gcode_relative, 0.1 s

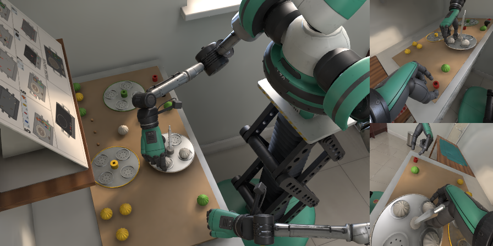R 435 -97 48, -19 8 -98, 40 92 0, 28, tips 15 18 124, 15 77 125, 6 43 71, -10 41 63, -22 40 57. L 375 177 66, -25 -34 -91, -79 61 0, 18, tips 15 -24 124, 15 -70 125, 6 -44 74, -10 -40 66, -21 -39 59. Base. Camera 718 609 1152, -29 -57 -77, -89 45 0

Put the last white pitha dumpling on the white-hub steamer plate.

T1 G91 G1 X0.0 Y0.0 Z0.0 A0.0 B0.0 C0.0 S28.1
T1 M100 (middle) 0.0 -0.1 1.2
T1 M100 (ring) 0.0 -0.1 1.2
T1 M100 (little) 0.7 0.0 1.2
T2 G91 G1 X0.0 Y0.0 Z0.0 A0.0 B0.0 C0.0 S18.0
